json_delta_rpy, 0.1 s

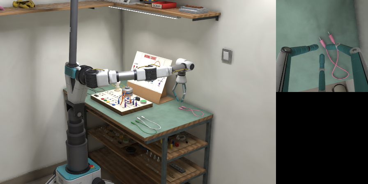R 738 -354 897, 0 0 -100, 66 -75 0, 23, tips 0 -18 200, 15 9 200, -15 9 200. Base. Camera -1158 -2288 1935, 57 75 -34, 79 -61 0

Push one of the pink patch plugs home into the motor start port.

{"arm": {"position": {"x": -1.3, "y": 0.0, "z": -6.6}}}
